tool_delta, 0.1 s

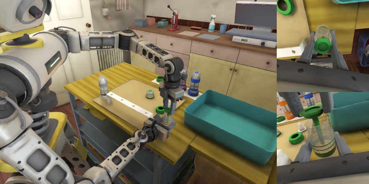R 132 549 616, 67 19 72, 73 0 -68, 51. L 128 473 613, -2 100 -1, 47 0 -88, 39. Base. Camera 603, -1 53 85, 100 2 0

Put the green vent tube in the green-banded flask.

R499500500500500500489 L500500512500500500515 B500500500
